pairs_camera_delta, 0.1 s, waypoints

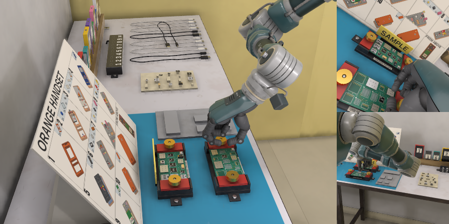R 129 78 919, 1 85 53, -100 0 2, 3, tips 18 34 106, 18 60 108, 7 44 74, -9 41 66, -21 39 59. Base. Camera 616, -2 -84 -54

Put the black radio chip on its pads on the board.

position x=-6 y=-23 z=+5 rotation rx=+0.1 ry=-0.2 rz=-0.2 grip=+8 thumb thumb_x=-1 thumb_y=-8 thumb_z=+0 index index_x=-2 index_y=+7 index_z=-1 middle middle_x=+0 middle_y=+0 middle_z=+0 ring ring_x=+0 ring_y=+0 ring_z=+0 little little_x=+0 little_y=+0 little_z=+0 | base forward=+0 left=+0 turn_left=+0.0
